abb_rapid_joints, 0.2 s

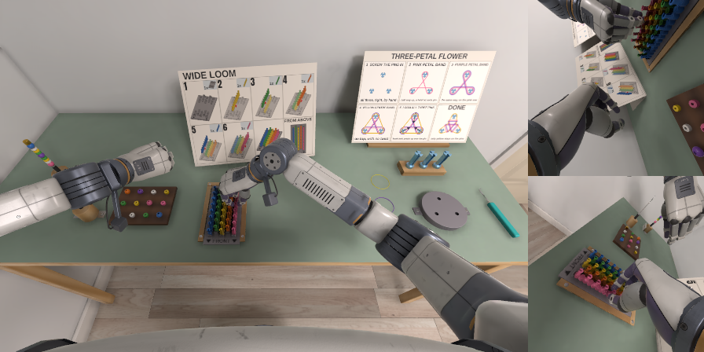R joints 41 13 -56 88 64 -68 -38, 475 83 42, 1 6 -100, -1 100 6, 0, tips 15 35 124, 16 56 125, 7 44 67, -10 40 60, -20 38 56. L joints 43 74 -67 121 18 -26 -7, 547 284 143, 74 26 -61, -34 94 0, 5, tips 15 -33 124, 15 -61 125, 7 -44 75, -10 -40 65, -21 -39 60. Torso joints 709. Base. Head 0 53. Camera 124 0 633, 61 0 -80, 0 -100 0
T_ROB_R: MoveAbsJ [40.5,13.0,-56.3,88.4,63.7,-67.8,-37.9], vmax, fine, tool0;
T_ROB_R: g_MoveTo 0.0;
T_ROB_R: Set_thumb [14.8,35.5,124.2];
T_ROB_R: Set_index [16.2,56.2,125.1];
T_ROB_R: Set_middle [6.5,44.1,66.5];
T_ROB_R: Set_ring [-9.6,40.0,59.8];
T_ROB_R: Set_little [-20.4,38.5,56.4];
T_ROB_L: MoveAbsJ [42.8,74.3,-67.1,121.1,18.4,-26.5,-7.1], vmax, fine, tool0;
T_ROB_L: g_MoveTo 4.5;
T_ROB_L: Set_thumb [14.8,-32.7,124.2];
T_ROB_L: Set_index [15.5,-61.0,125.2];
T_ROB_L: Set_middle [6.6,-43.5,74.6];
T_ROB_L: Set_ring [-9.6,-39.7,65.4];
T_ROB_L: Set_little [-21.0,-38.9,59.6];
Set_torso [709.2];
Set_base [0.0,0.0,0.0];
Set_head [0.0,52.8];

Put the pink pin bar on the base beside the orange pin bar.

T_ROB_R: g_MoveTo 2.9;
T_ROB_R: Set_thumb [14.8,34.6,124.0];
T_ROB_R: Set_index [16.1,59.8,125.1];
T_ROB_R: Set_middle [6.3,44.0,67.2];
T_ROB_R: Set_ring [-9.7,40.1,60.0];
T_ROB_R: Set_little [-20.7,38.5,55.6];
T_ROB_L: g_MoveTo 4.9;
T_ROB_L: Set_thumb [14.5,-32.7,124.2];
T_ROB_L: Set_index [15.3,-61.1,125.1];
T_ROB_L: Set_ring [-9.7,-39.9,64.9];
T_ROB_L: Set_little [-20.7,-38.8,59.5];
Set_base [0.0,0.1,0.0];
